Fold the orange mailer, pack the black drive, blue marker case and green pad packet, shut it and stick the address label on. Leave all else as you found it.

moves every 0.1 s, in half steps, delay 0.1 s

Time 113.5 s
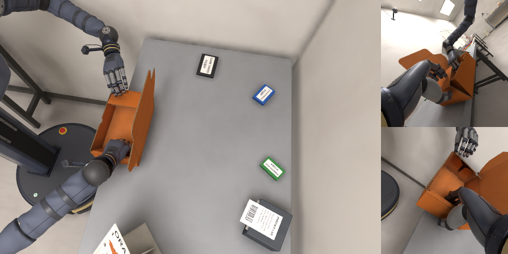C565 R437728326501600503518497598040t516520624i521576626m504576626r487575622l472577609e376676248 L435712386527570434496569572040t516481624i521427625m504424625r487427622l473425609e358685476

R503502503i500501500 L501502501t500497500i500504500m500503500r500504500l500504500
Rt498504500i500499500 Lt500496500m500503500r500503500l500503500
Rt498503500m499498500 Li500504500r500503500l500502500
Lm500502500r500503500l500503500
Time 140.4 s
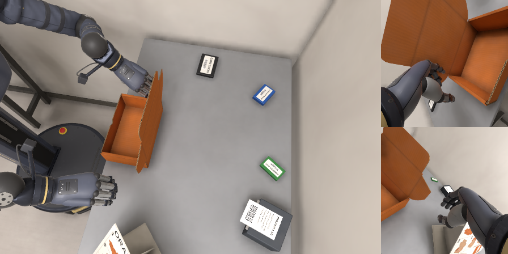C565 R444675287531595504594469511024t515527625i521566625m504566625r487567621l473569610e352656225 L460697378522594525425500566060t515503625i516400625m506457588r490461585l478458588e401691444

Lm500499491l501501483
Lr500500498
Lr500499496l500499496
Rt500498500i499504501m500499499
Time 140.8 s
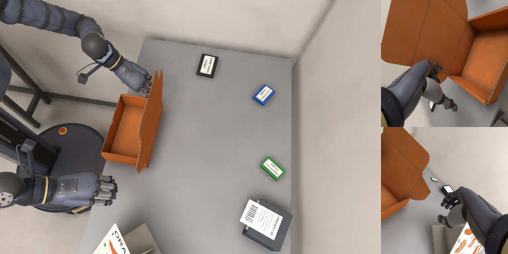C565 R444675287531595504594469511024t515527625i521566625m504566625r487567621l473569610e352656225 L460697378522594525425500566072t515513623i515395624m506456575r490461569l479461562e401691444

Rt500488502i498515503m500489491r500493497l500497499
Rt500474501i496528501m501481475r501481482l504483492 Ll500500499
Rt500467499i495529498m502482462r502473462l507470474
Rt501473497i496524496m502491464r503481455l506474458
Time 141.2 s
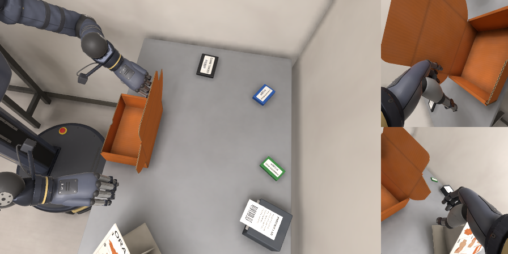C565 R444675287531595504594469511044t514509626i518588628m505550606r488551609l475557605e352656225 L459697378522594525425500566072t515513623i515395624m506456574r490460566l479461560e401691444

Rt501484497m501497477r501494469l501490463
Rr500500486l500500480
Rm500499495l500500495
Rr500501496l500500496
